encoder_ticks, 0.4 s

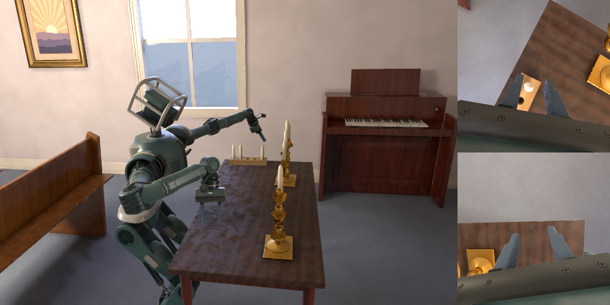R joints 115 76 -99 121 -92 110 121, 367 -390 232, 5 -30 -95, -98 -19 1, 47. L joints 82 70 -56 25 -98 73 -34, 464 770 181, 48 12 -87, 25 -97 1, 35. Torso joints 302. Base. Camera 661 -1538 930, -18 92 -34, 98 18 -3
3355,2911,922,3424,1001,3299,3422,47,2975,2840,1406,2332,933,2875,1662,35,302,0,0,2048

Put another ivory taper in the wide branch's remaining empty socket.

3356,2911,922,3424,1001,3299,3422,47,2917,2846,1415,2342,967,2843,1661,35,302,0,0,2048
